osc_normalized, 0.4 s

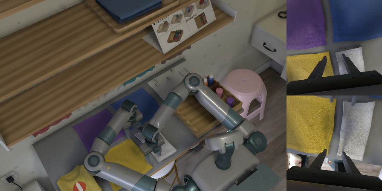R 376 180 50, 0 1 -100, 0 -100 -1, 64. L 574 180 49, -1 0 -100, 0 -100 0, 64. Base. Camera -320 573 1588, 55 -30 -78, -57 -82 -8

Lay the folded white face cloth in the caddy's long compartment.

[-0.017, -0.267, -0.012, 0.061, 0.000, 0.001, 0.27, 0.005, -0.245, -0.008, 0.059, 0.000, 0.002, 0.28, 0.000, 0.000, 0.000]
